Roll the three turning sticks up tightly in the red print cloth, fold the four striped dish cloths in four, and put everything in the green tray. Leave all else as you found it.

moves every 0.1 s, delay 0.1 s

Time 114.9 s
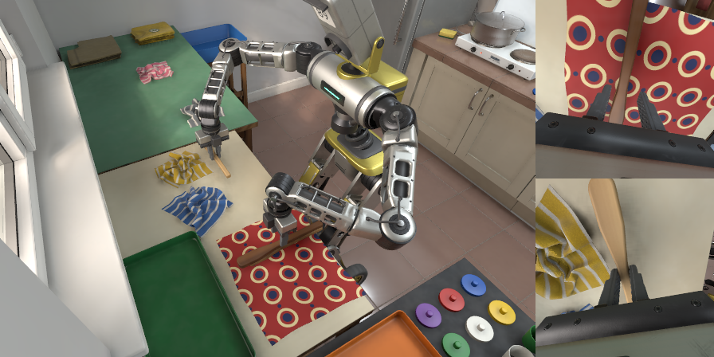C546 R456723491500600500585500553017e471652559 L512716394501600500540500408041e579669368

R515492480500489500500 L492494489500517500500
R519491475500489500500 L490492485500517500500
R522489471500488500500 L489492483500517500496
R524488469500488500500 L488491482500517500500
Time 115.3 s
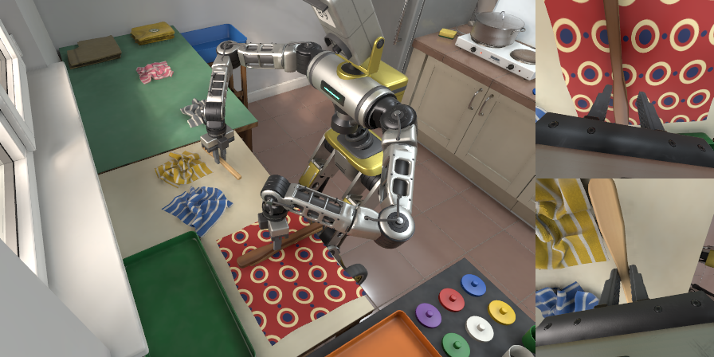C546 R464720481500600500574500567017e469652551 L508713388501600500516500401037e577667368

R525488468500488500500e494493469 L488490482500517500500
R525488469500488500500 L488490482500517500500e492492500
R523488470500488500500 L489491483500516500495
R520489473500488499500 L490492485500516501500
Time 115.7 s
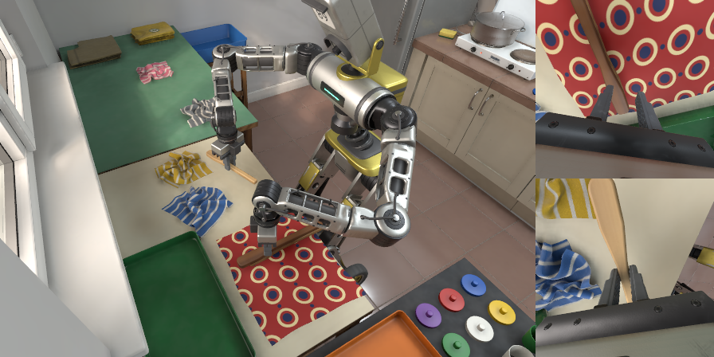C546 R474714467499600500561500579017e467648538 L503708380501600500491500400032e573664368

R517493477500488499500 L491495487500517500500
R512494484500488500500 L493495490500517500500
R509496490499489500500 L496496494500516500500
R504497495499493500500 L499498497500510500500
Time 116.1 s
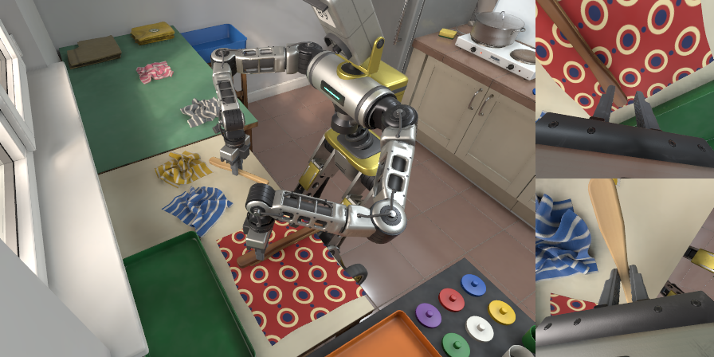C546 R479712460500600500546500589017e467648530 L500706376501600500467500406032e571662368

R501499498 L500500500500503500497
L500500500500500500497
L500500500
hold
hold
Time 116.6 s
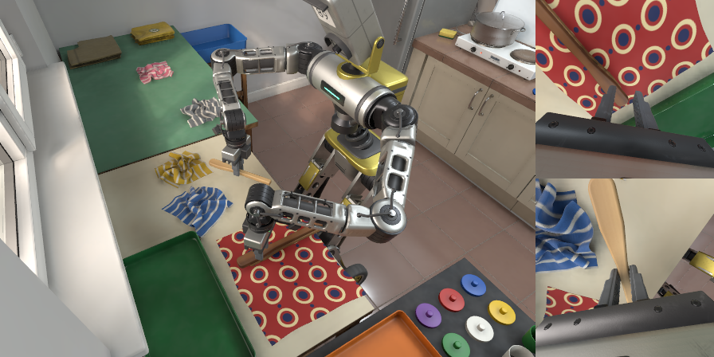C546 R480712459500600500544500590017e467648530 L500706376501600500464500407029e571662368

B500500505
B500500518
B500500536
R501500499 L501500499 B500500551
B500500560
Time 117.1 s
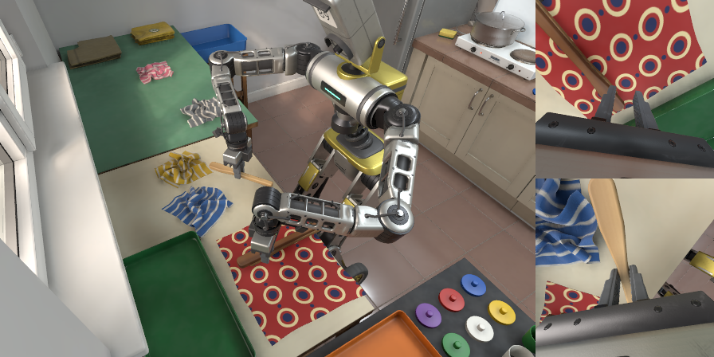C546 R482712452500600500538500593017e464648519 L508706371501600500471500404029e582662368

R501500499 L501500499 B500500561
B500500554
B500500540
L499500501 B500500521
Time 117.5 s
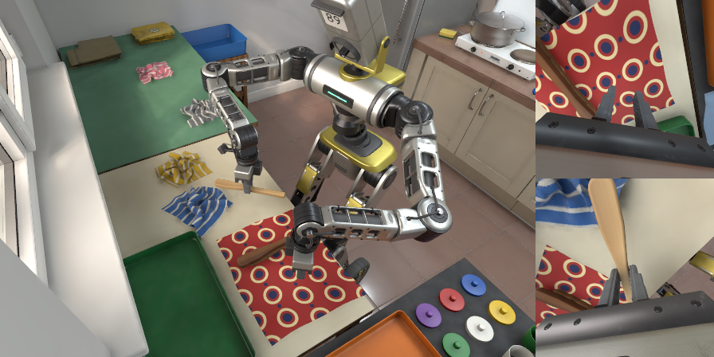C546 R491712436500600500522500598017e461648500 L530706360501600500487500401029e602662370

R499500501
L498500501
R499499501
hold
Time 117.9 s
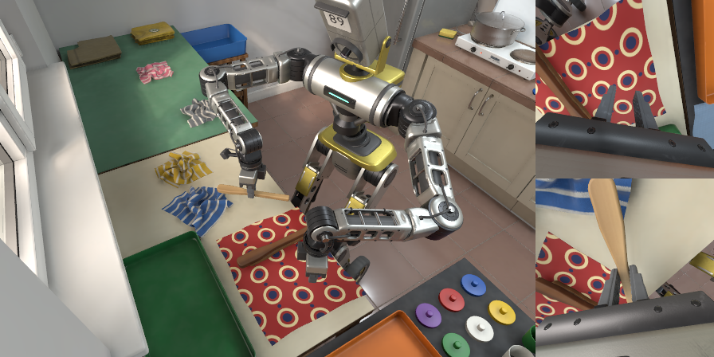C546 R492712435500600500520500598017e461648500 L533706359501600500489500401029e603662370

hold
R500500500
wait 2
R501500499500497500500 L499500500500508500500
R502500497500494500500 L498500499500515500500
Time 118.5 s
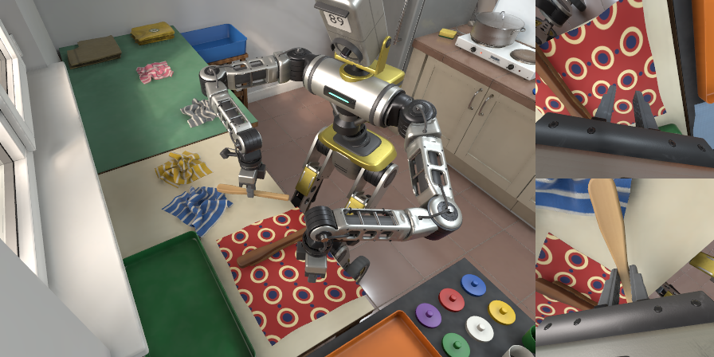C546 R492712434500600500518500598017e461648499 L533706359501600500485500401029e603662370

R504500495500492500500 L497500499500518500500
R506500493500492500500 L496500498500518500500
R508500491500493500500 L494499498500519500500
R510500489500493500500 L493499497500519500500
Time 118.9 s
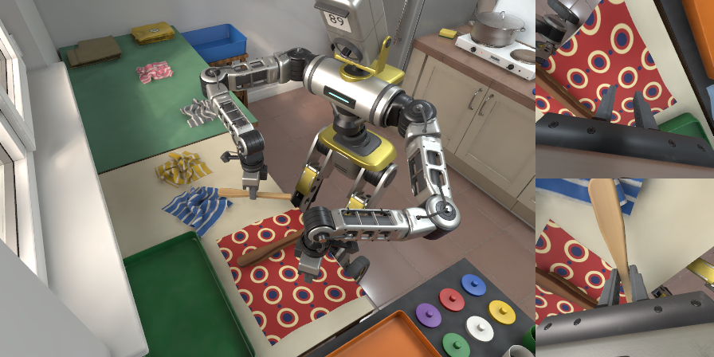C546 R494712432500600500507500600017e462648496 L531706359501600500459500409029e601661370

R512501488500492500500 L492499497500518500500
R513501486500492500500 L491500496500518500500
R513501485500492500500 L490500497500518500500
R514501484500493500500 L490499496500518501500
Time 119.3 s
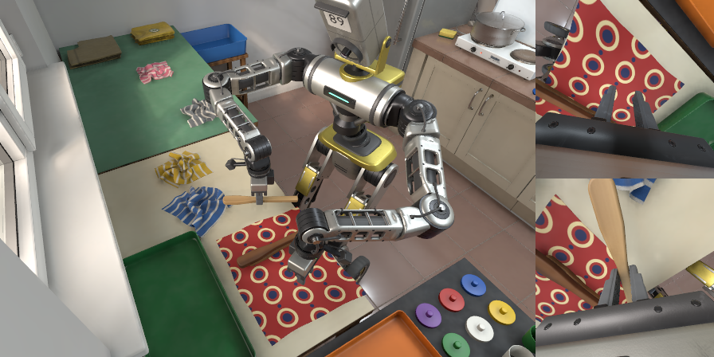C546 R499712426500600500495500600017e466649489 L527706357501600500436501423029e597661371

R515501483499493500500 L490498496500518501500
R516501482499492500500 L489499496500518500500
R515501482500492500500 L489499496500518500500
R515501482500493500500 L489499495500519500500
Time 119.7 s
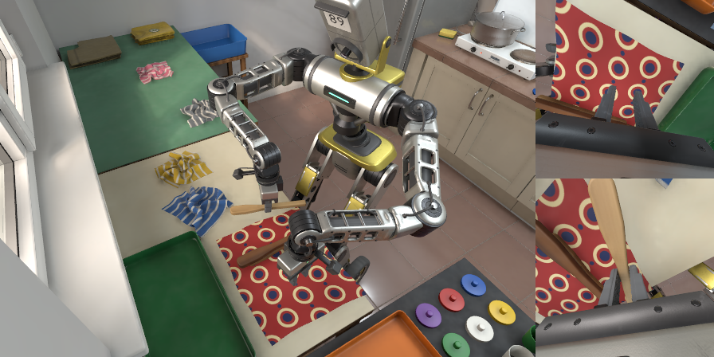C546 R506713418500600500484500599017e471650481 L522705356501600500418500443029e592660372

R516501483500493500500e515497480 L489499495500518500500
R516502483500492500500e515499482 L489499496500518500500
R514502483500492500500e515500483 L490500496500518500500
R514502483499493500500e515502484 L491500496500518501500
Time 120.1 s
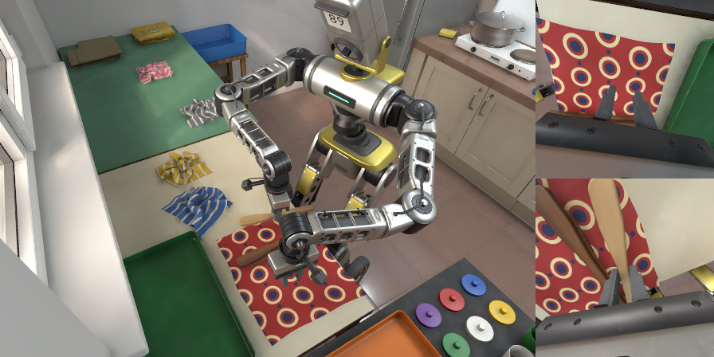C546 R512713411500600500473500596017e477650473 L518705354501600500406501467029e587658373

R513501485499493500500 L491499497500518501500
R512501486500492500500 L492498497500519500500
R510502488500492500500 L493500498500519500500
R509503489500492500500 L495500498500518500500
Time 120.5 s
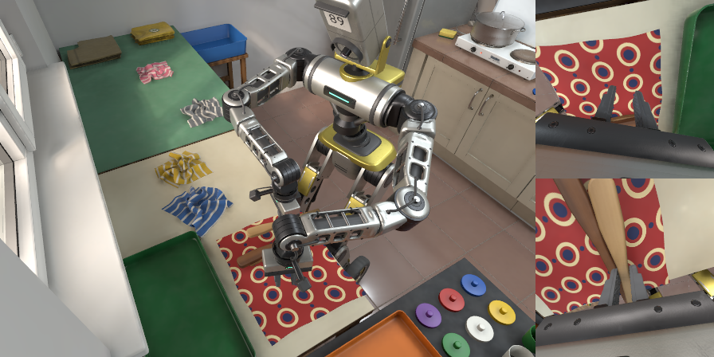C546 R517714405500600500462500593017e483651467 L514705353500600500400500495029e583657374

R507502491499493500500 L497500498500518500500
R506502493499493501500 L497499499500518500500
R503503495500495501500 L498500500500518501500
R502505496500497500500 L499500500500518501500
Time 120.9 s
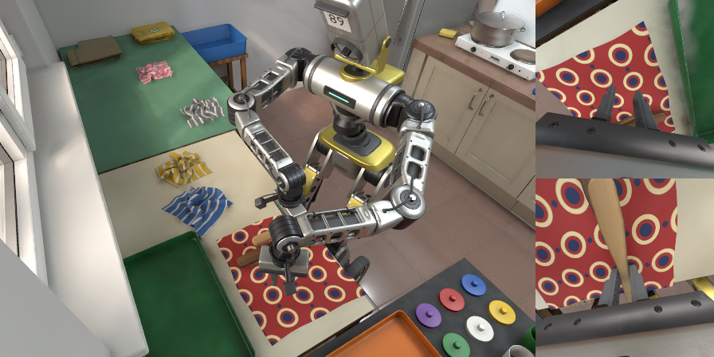C546 R520715401500600500453500588017e486651464 L513705352500600500402500521029e581656374

R501507497 L501500500500518500500
R502509497 L500500500500518500500e501495499
R502509498 L500500500500518500500
R501509498 L500500499500518500500
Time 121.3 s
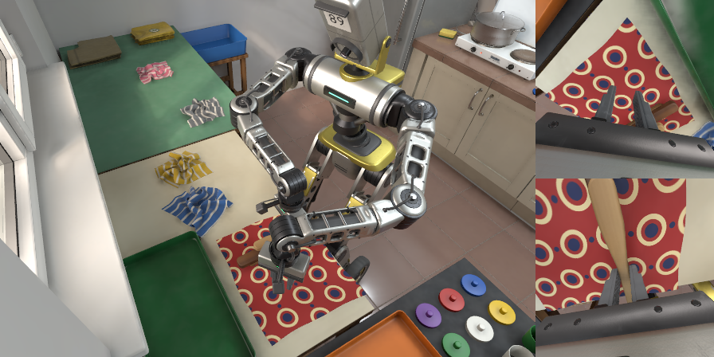C546 R521719400500600500452500588017e488653464 L513705352500600500412500547029e582655374

R500507499 L500500500500518500500
R500505499500499500500 L500500500500517500500
L500500500500511500500
L500500500
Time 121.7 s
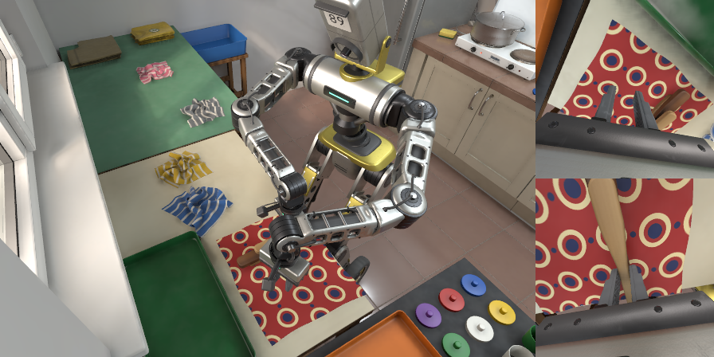C546 R521721400500600500452500588017e488655463 L513705352500600500424500566029e582655374

R500500500
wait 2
R500502500
R500504500
R501505501
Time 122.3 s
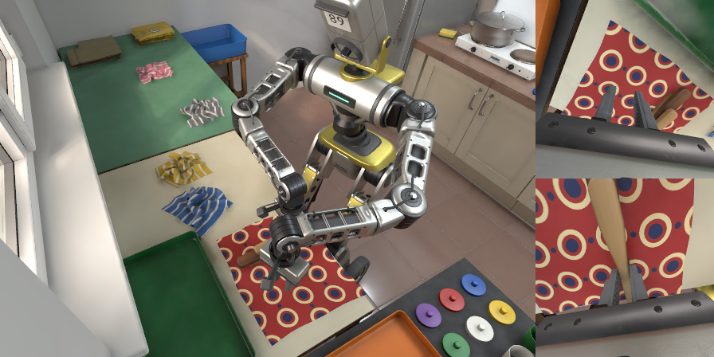C546 R521722400500600500452500588017e489655463 L513705352500600500425500566029e582655374

R501504501
R500502500
hold
hold
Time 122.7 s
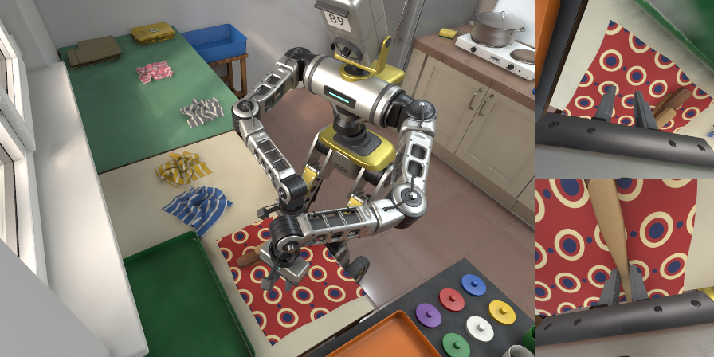C546 R521723400500600500452500587017e489656463 L513705352500600500425500566029e582655374

L500500500
hold
hold
R500500500501500500512
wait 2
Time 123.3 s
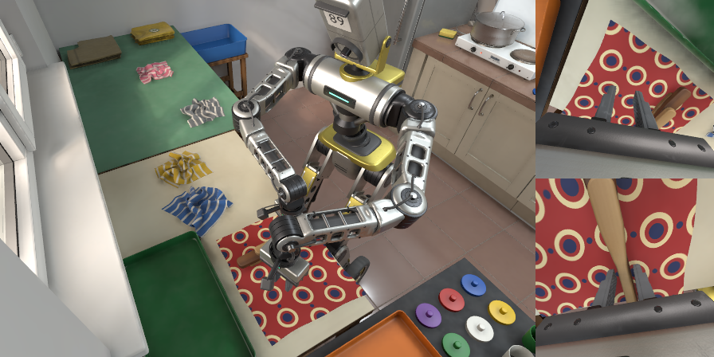C546 R521723400500600500452500587029e489656463 L513705352500600500425500566029e582655374

hold
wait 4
R500490501 L496500502500503500500
R500481501 L492501505500506500500
R500479501 L488501509500507500500
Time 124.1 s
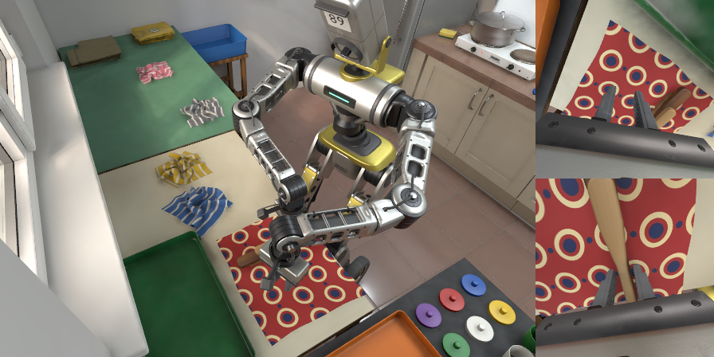C546 R521720400500600500451500587029e488654463 L512705353500600500427500568029e580655375

R501483504 L485502511500507500500
R502490515e489491507 L481503516500508500500
R503498529 L477503522500509500500
R503502541 L473504529500510500500
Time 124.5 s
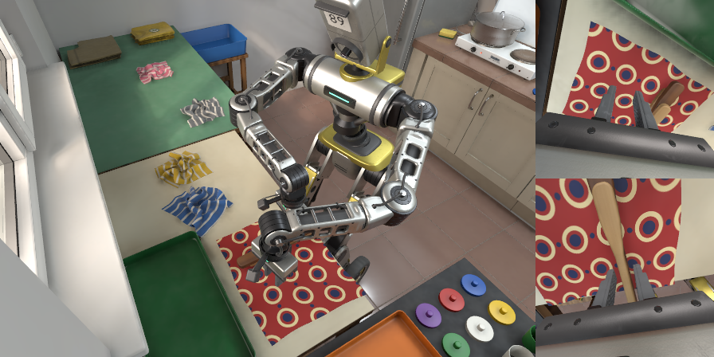C546 R522714404500600500452500587029e483650467 L505706358500600500435500576029e574655378

R503503545 L472506533500510500500
R503504539 L473506535500510500500
R502505528 L475506535500509500500
R500506517 L477507537
